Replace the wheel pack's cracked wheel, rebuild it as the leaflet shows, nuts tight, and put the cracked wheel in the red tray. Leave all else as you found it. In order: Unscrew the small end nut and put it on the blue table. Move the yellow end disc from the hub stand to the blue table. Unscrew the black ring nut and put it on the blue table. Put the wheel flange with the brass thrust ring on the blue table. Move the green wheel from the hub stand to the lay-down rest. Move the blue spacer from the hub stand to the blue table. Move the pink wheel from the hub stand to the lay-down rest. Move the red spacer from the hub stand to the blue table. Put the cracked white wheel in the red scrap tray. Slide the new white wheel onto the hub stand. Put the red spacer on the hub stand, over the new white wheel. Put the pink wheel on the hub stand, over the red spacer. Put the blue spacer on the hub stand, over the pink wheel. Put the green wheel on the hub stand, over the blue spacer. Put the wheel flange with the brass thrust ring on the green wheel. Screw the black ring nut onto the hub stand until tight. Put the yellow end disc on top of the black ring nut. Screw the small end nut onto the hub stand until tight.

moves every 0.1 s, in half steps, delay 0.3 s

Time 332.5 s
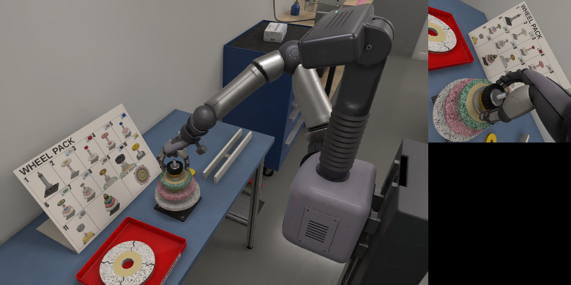C536 R471659435500600500400500491058t513504605i520575605m506575605r491534555e558586463

R500498500500384500500
R500498498498372500500e431574498
R500500496498364502500
R500500496498360502500
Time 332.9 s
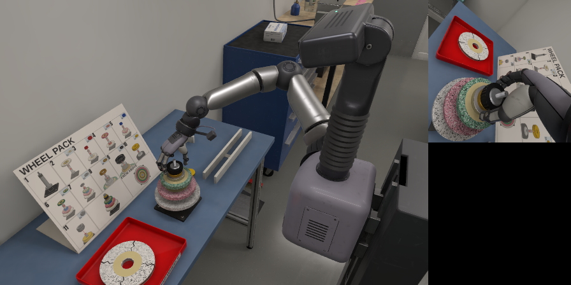C536 R471659436501600500425501434058t513504605i520575605m506575605r491534555e555604472

R500500496500360500500
R501498494500366500500
R501498494500406500500
R502498496502452500500e466510470
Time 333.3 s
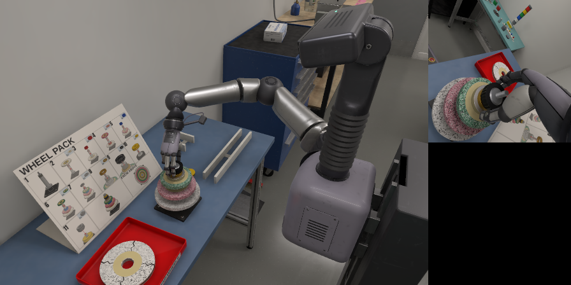C536 R471659436500600500500500400058t513504605i520575605m506575605r491534555e538613466

hold
hold
R502498498502500500500
hold
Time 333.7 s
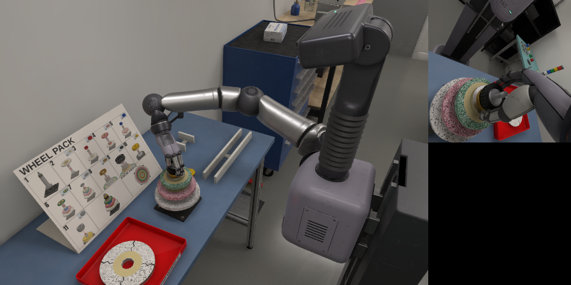C536 R471659435500600499550499414058t513504605i520575605m506575605r491534555e529615458

R500498498
Rt500506500i500493500m500492500
Rt500510500i500489500m500489500
R502498498500502500500t500510500m500495500
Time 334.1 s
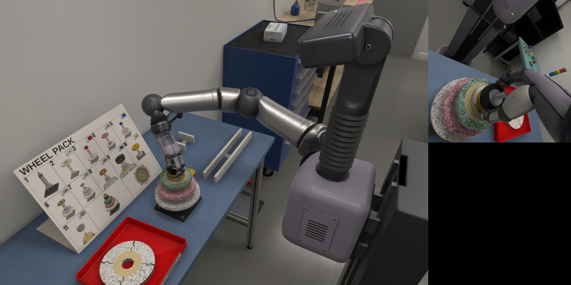C536 R471659435500600500551500414058t513504605i520575605m506575605r491534555e529615458

R502498498500506500500t500503500i500499500
R500498500500510500500t500506500i500497500m500496499
R500498498500520500500t501516498i499492499m499490498r500500498
R500498498500544502500t502525495i499487498m499486496
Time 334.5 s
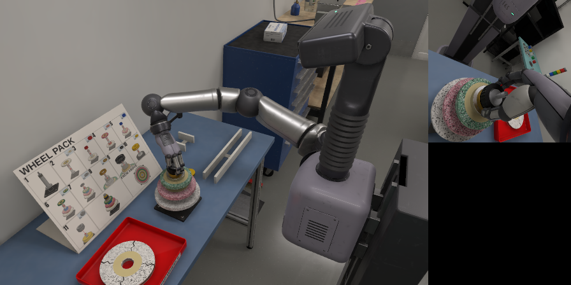C536 R471659435500600500550500413046t513509605i520568606m506569606r491534555e529615459

R500498498502584502500m499486496r500500497
R500498498502618500500t502526494i498485498m500484496
R500498500500636500500r500500498e606474563
R500498500498640502500r500500498
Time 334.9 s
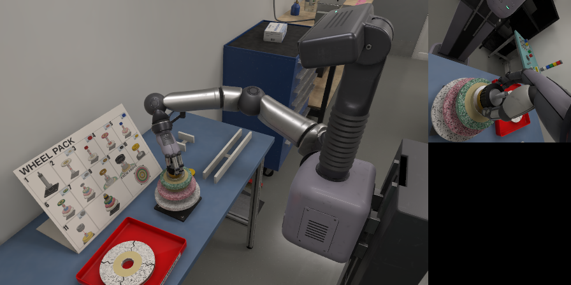C536 R471659436500600500533500406044t513511605i520567605m505568605r491534554e535614463

R500498500498636502500r500500498
R500498500498630502500e573434506
R500498498498618502500r500501498
R500498498500608502500
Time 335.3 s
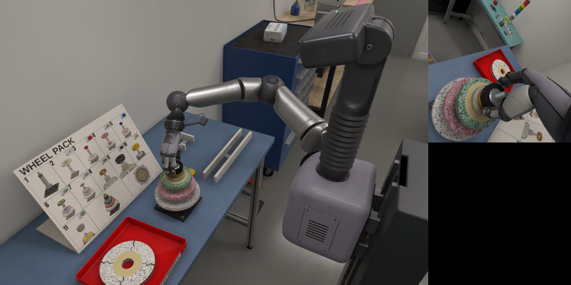C536 R471659435501600501453501412044t513511605i520568606m506568605r491534551e552607472

R500498498500602500500
R502498498500600500500r500501498e480358375
R502498500500600500500
R502498500500606500500
